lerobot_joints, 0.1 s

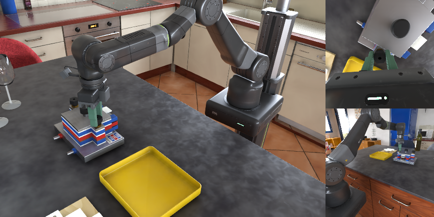R joints 11 57 39 0 84 51, 728 -190 119, 0 0 -100, -88 -48 0, 28. Torso joints 529. Base. Camera 1164 431 628, -66 -54 -53, -65 76 4
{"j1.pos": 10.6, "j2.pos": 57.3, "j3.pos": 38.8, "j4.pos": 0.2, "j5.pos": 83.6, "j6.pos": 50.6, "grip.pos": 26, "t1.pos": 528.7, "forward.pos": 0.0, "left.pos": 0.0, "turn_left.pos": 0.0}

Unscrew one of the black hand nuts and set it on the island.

{"j1.pos": 10.6, "j2.pos": 56.9, "j3.pos": 39.5, "j4.pos": 0.2, "j5.pos": 83.5, "j6.pos": 21.6, "grip.pos": 0, "t1.pos": 528.8, "forward.pos": -0.2, "left.pos": -0.1, "turn_left.pos": 0.0}
